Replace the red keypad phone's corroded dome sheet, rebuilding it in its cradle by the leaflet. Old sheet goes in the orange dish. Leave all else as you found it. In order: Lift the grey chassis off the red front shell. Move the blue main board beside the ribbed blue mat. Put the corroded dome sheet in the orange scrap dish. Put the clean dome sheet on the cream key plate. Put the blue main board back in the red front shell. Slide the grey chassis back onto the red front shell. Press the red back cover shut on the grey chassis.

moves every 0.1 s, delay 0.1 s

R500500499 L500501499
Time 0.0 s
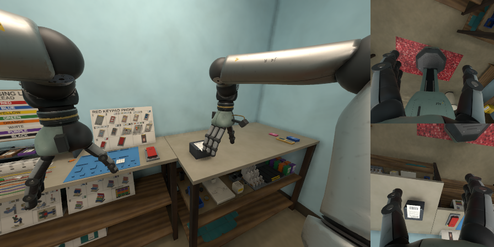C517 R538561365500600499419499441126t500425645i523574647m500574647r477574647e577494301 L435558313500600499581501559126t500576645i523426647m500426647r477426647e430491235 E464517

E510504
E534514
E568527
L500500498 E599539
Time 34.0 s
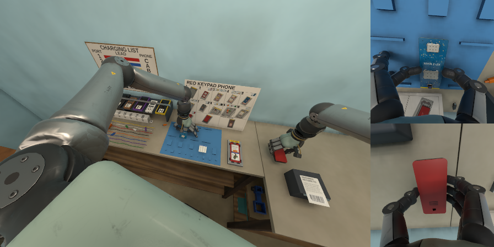C551 R629657329500600500402500520050t500466644i523533646m500533646r477534646e623550261 L500671371501600500403501523037t500527629i523412639m500472631r477412640e445553345 E527550

Lt500506501i500488492m500496501r500487490
Lm500495501r500491493
Lt500503500m500496501
Lt500501500i500498498
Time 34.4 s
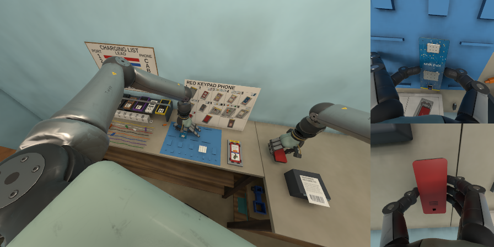C551 R629657329500600500402500520050t500466644i523533646m500533646r477534646e622550261 L500672371500600500403500523045t500532629i523399631m500469631r477399630e445554345 E527550

L500498498m500499500
L500495498m500501500
L500492498
L500492498
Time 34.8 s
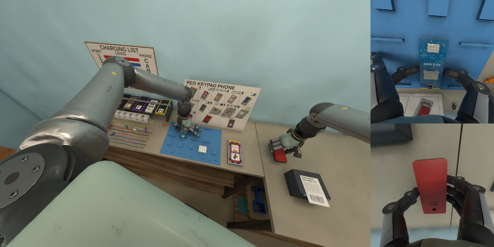C551 R629657329500600500402500520050t500466644i523533646m500533646r477534646e623550261 L500671371500600500403500523048t500533629i523399631m500467631r477397629e445553345 E527550

L502492497t500499500i500498498m500502500
L508491493m500502499
L517489488t500493498i500501500m500512496r500503502
L529486481t500498500i500498498m500501500r500501500
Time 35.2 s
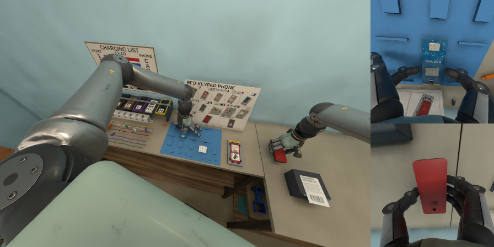C551 R629657329500600500402500520050t500466644i523533646m500533646r477534646e623550261 L502667369500600500403500523045t500533629i523400631m500470630r477397629e446551345 E527550

L538485476t500495499i500498498m500506499r500501501
L543489472t500501501i500496496m500496502r500498498
L543495471e537504498
L544498470500499500500m500496501e539504497
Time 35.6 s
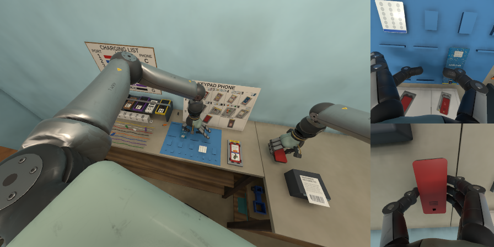C551 R629657329500600500402500520050t500466644i523533646m500533646r477534646e622550261 L516662361500600500403500523037t500529629i523402633m500475629r477397629e454550345 E527550

L544499471t500501500r500496497e540507495
L544500471r500496496e542506492
L543500471i500496496
L545500470r500499499
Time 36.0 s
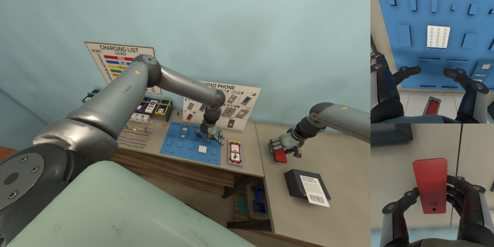C551 R629657329500600500402500520050t500466644i523533646m500533646r477534646e622550261 L534662349499600500402499522042t500530629i523402633m500471631r477398630e471551342 E527550

L544500470
L543499471
L543500471i500496496
L542504472500499499500e540511477
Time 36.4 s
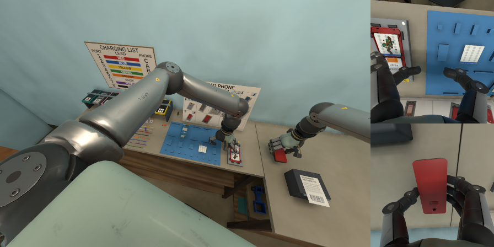C551 R628657329500600500402500520050t500466644i523533646m500533646r477534646e622550261 L554662336499600500402499522042t500531629i523403634m500471631r477397629e489555336 E527550

L540508473e539510474
L530509479e531510477
L520507486e520511483
L509504493i500496497
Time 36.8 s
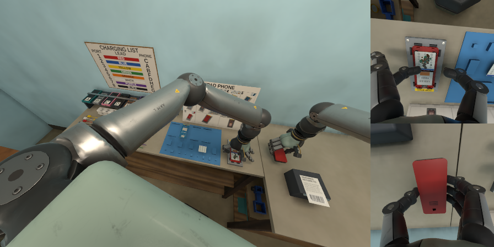C551 R628657329500600500402500520050t500466644i523533646m500533646r477534646e622550261 L570665326500600499402500521042t500531629i523403634m500471631r477397629e504558326 E527550

hold
hold
Li500496496
hold
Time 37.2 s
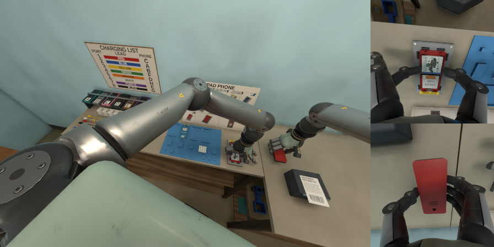C551 R628657329500600500402500520050t500466644i523533646m500533646r477534646e622550261 L572666324500600499402500521042t500531629i523400632m500471631r477397629e506560324 E527550

L500501498i500496497
L500504499i500498498
Rt500531490 L500508499i500497497
L500509499
L500508499501500500500
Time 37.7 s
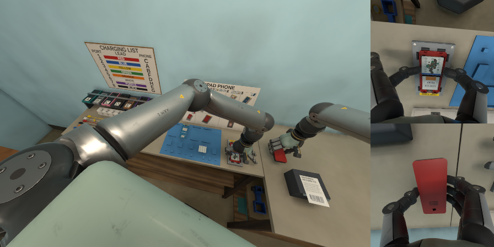C551 R628657329500600500402500520050t500466644i523533646m500533646r477534646e622550261 L573668324500600499402500521042t500531629i523398630m500471631r477397629e507562323 E527550

hold
L500501498
hold
hold
Lt500496500m500503500
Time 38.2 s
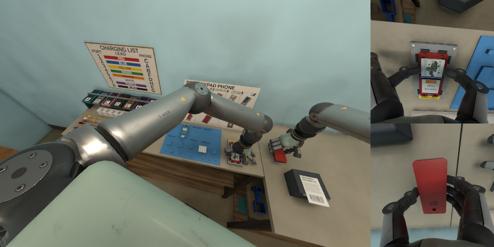C551 R628657329500600500402500520050t500466644i523533646m500533646r477534646e622550261 L573670324500600500402500521042t500531629i523397629m500471630r477397629e507562323 E527550

Lt500498500i500501501m500502500r500501501
Li500504504r500504503
Lt500498500i500505504m500501500r500505504
Lr500505504
Li500503502
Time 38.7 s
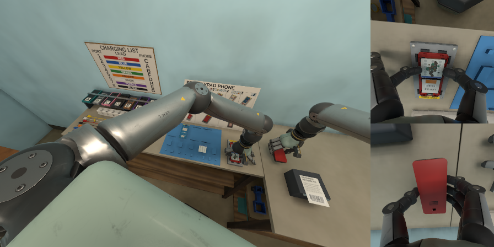C551 R628657329500600500402500520050t500466644i523533646m500533646r477534646e622550261 L573670324500600500402500521038t500529629i523402633m500473630r477402633e507562323 E527550

Li500502502m500502499r500503502
Li500502502
L500498499r500501501
L500496499
L499494498t500498499m500502500
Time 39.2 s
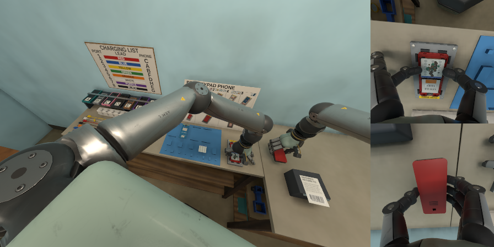C551 R628657329500600500402500520050t500466644i523533646m500533646r477534646e622550261 L573670324500600500402500521038t500529629i523404635m500473630r477405635e507562323 E527550

L499492498
L500489498
L500490499
hold
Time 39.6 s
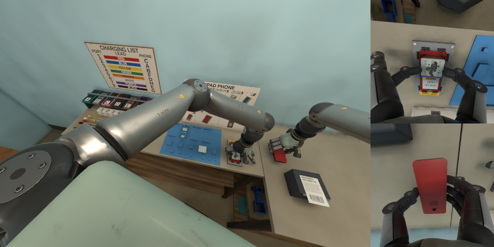C551 R628657329500600500402500520050t500466644i523533646m500533646r477534646e622550261 L573666324500600500402500521038t500528629i523404635m500473631r477405635e506560324 E527550

hold
L500500498
hold
L499503497501500500500
L498509497503500498500
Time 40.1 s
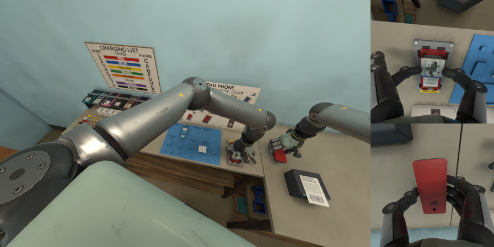C551 R628657329500600500402500520050t500466644i523533646m500533646r477534646e622550261 L573665324500600500402500521038t500528629i523404635m500473631r477405635e506559324 E527550

L498510497504500497500
L498505498
hold
hold
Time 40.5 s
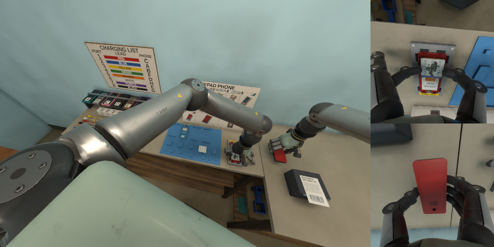C551 R628657329500600500402500520050t500466644i523533646m500533646r477534646e622550261 L572668324503600504402502521038t500528629i523404635m500473631r477405635e505561325 E527550

hold
L501502500500499500500
L501504500
L500504499
L500503499
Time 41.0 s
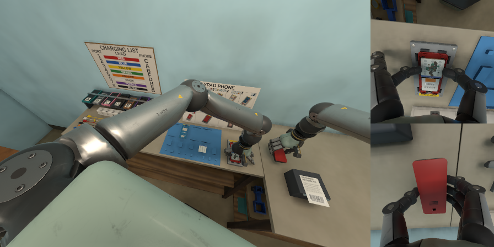C551 R628657329500600500402500520050t500466644i523533646m500533646r477534646e622550261 L572670324503600504402502520038t500528629i523404635m500473631r477405635e505562325 E527550

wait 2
Lt500499500m500502499
Lm500501500
Lt500501500m500499500
hold
Lt500502500
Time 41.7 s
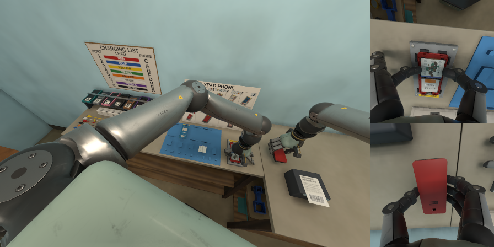C551 R628657329500600500402500520050t500466644i523533646m500533646r477534646e622550261 L573670324503600504402502520038t500528629i523404635m500472631r477405635e505562325 E527550

Lt500502500m500498500
Lt500502500
Lt500502500
hold
L500495498
L500491498
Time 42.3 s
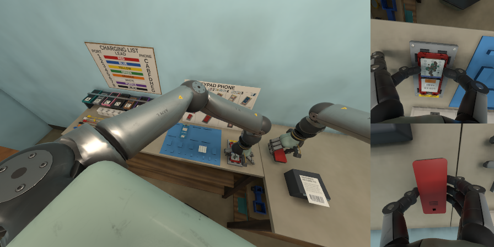C551 R628657329500600500402500520050t500466644i523533646m500533646r477534646e622550261 L573670324503600504402502520042t500530628i523404635m500471631r477405635e505562325 E527550

L500493499i500497498r500497498
Li500495496r500495496
Li500495496r500495496
Li500496497r500496497
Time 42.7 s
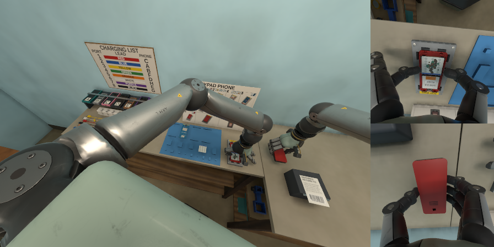C551 R628657329500600500402500520050t500466644i523533646m500533646r477534646e622550261 L573668324503600504402502521043t500531628i523402633m500470631r477402633e505561325 E527550

hold
L500502498498501502500i500498498r500499499
L500504499496501503500r500498498
L500505499
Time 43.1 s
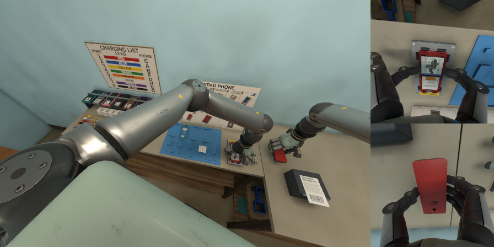C551 R628657329500600500402500520050t500466644i523533646m500533646r477534646e622550261 L573668324501600502402501521043t500531628i523399631m500470631r477399631e506561324 E527550

L500505498499500501500i500497497
hold
hold
hold
Lt500497500i500498498m500502500r500498498
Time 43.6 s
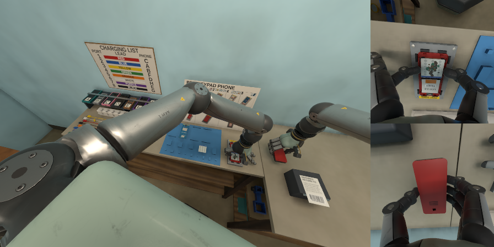C551 R628657329500600500402500520050t500466644i523533646m500533646r477534646e622550261 L573670324500600500402500521043t500531628i523400631m500471631r477399631e507563323 E527550

Lt500498501
Lt500498500i500499499m500502499r500500499
Lt500498500i500500499m500502499r500501500
Lt500499500i500497497m500501500r500497498
hold
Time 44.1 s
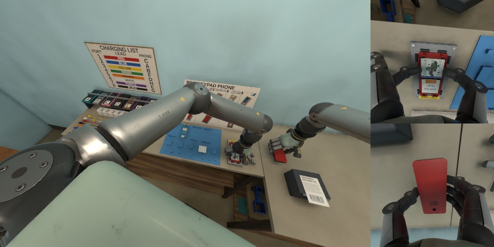C551 R628657329500600500402500520050t500466644i523533646m500533646r477534646e622550261 L573670324500600500402500521038t500529629i523402633m500473630r477403634e507563323 E527550

Li500497497m500502500r500497497
Li500499499r500499499
Lt500499500r500501500
hold
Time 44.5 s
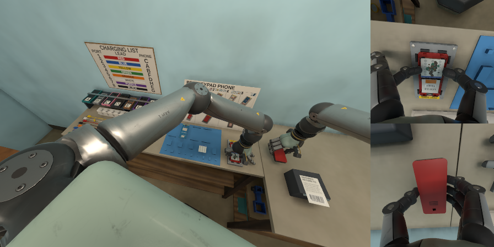C551 R628657329500600500402500520050t500466644i523533646m500533646r477534646e622550261 L573670324500600500402500521038t500529629i523403634m500473630r477403634e507563323 E527550

Li500498498
Lr500497498
Li500498498
L499499499
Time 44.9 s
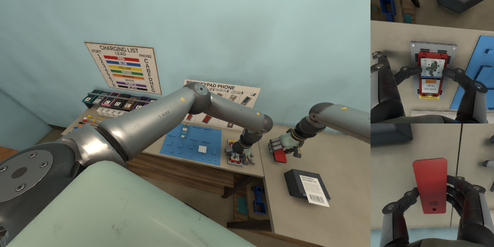C551 R628657329500600500402500520050t500466644i523533646m500533646r477534646e622550261 L573670324500600500402500521038t500529629i523405636m500473630r477405636e507563323 E527550

L499497499
L500495499
L500493498m500502499
L500490498
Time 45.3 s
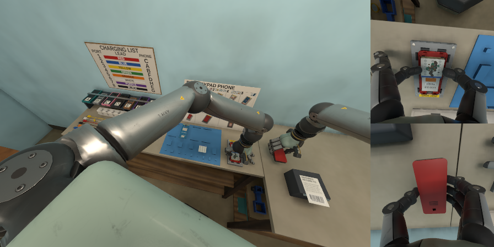C551 R628657329500600500402500520050t500466644i523533646m500533646r477534646e622550261 L573668324500600500402500521038t500529629i523406637m500473630r477403634e507562323 E527550

L499489498
L499493498
Lm500502500
Lt500498499
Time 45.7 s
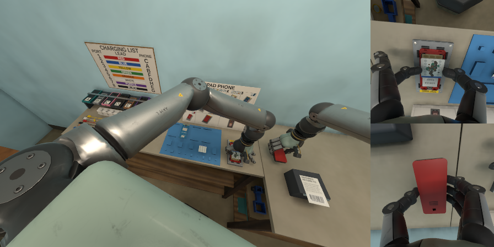C551 R628657329500600500402500520050t500466644i523533646m500533646r477534646e622550261 L572665324500600500402500521038t500529629i523406637m500473630r477403634e506560324 E527550

hold
L499499499
L490495501
L479490504500501500500e484490515
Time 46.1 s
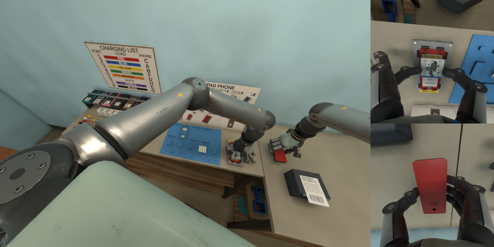C551 R628657329500600500402500520050t500466644i523533646m500533646r477534646e622550261 L572665325500600500402500521038t500528629i523406637m500473631r477403634e506560324 E527550

L465485508
L456482510
L452481511500501500500
L450483511
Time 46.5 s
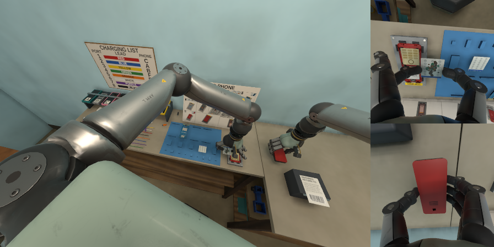C551 R628657329500600500402500520050t500466644i523533646m500533646r477534646e622550261 L554657330501600501403501523038t500528629i523406637m500473631r477403634e487552336 E527550

L450488511499501501500e454488518
L449492512499501501500e454491514
L448497512500502501500e454494511
L447500512e451497509
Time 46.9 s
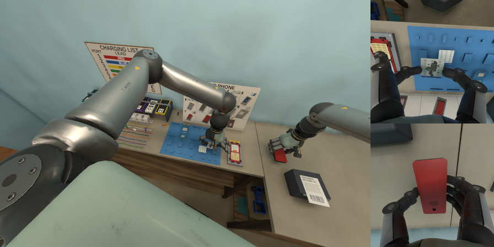C551 R628657329500600500402500520050t500466644i523533646m500533646r477534646e622549261 L534653335501600500403500524038t500528629i523406637m500473631r477403634e471547342 E527550

L447499512e450497506
L447500512499501501500e452498502
L449500512e453498499
L448500512500501501500
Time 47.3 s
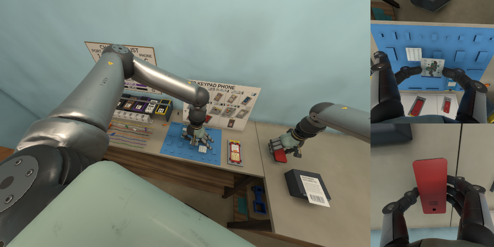C551 R629656329500600500402500520050t500466644i523533646m500533646r477534646e623549261 L509653341500600500403500526038t500528629i523406637m500473631r477403634e444544344 E527550

L447499512
L447500511500501500500
L448500512500502500500e453500487
L448500512e458499485
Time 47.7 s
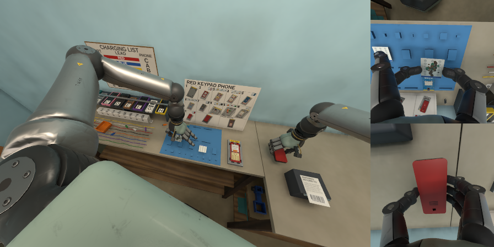C551 R629657329500600500402500520050t500466644i523533646m500533646r477534646e623550261 L486653347500600500404501528038t500528629i523406637m500473631r477403634e421545340 E527550

L448500512e455507481
L448500512500501501500e454514478
L448499512e459512477
L447499512500501501500e465505477
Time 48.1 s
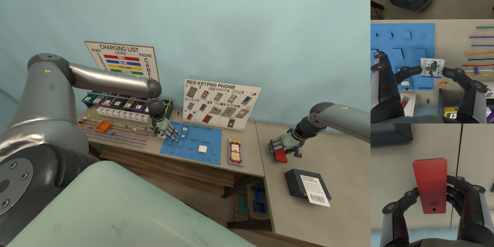C551 R629656329500600500402500520050t500466644i523533646m500533646r477534646e623550261 L463653354500600500404500530038t500528629i523406637m500473631r477403634e401548329 E527550

L448500511500501500500e471505477
L449500511500501500500e473505477
L448499512
L448499512500501501500
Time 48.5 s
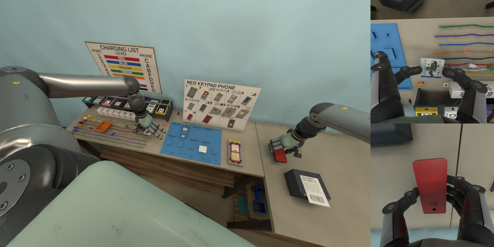C551 R629657329500600500402500520050t500466644i523533646m500533646r477534646e623550261 L443654359501600499405501531038t500528629i523406637m500473631r477403634e390550320 E527550

L449499512
L448499512501501501500
L448499512501501500500
L448499511500501500500
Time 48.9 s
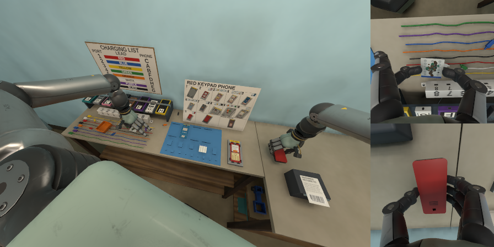C551 R629657329500600500402500520050t500466644i523533646m500533646r477534646e623550261 L417653366500600500406501533038t500528629i523406637m500473631r477403634e379554308 E527550

L448499511500501501500
L448499512501501501500
L449499512501501500500
L448500511500501500500
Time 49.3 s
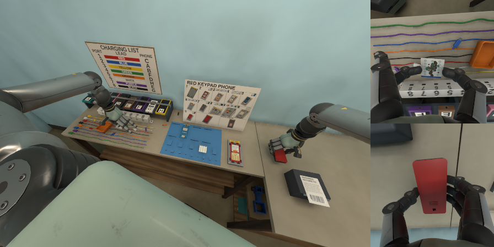C551 R629657329500600500402500520050t500466644i523533646m500533646r477534646e623550261 L398653371501600500406501534038t500528629i523406637m500473631r477403634e377555304 E527550

L449500512500501501500
L453500512501501501500
L463501508501501501500
L475500504
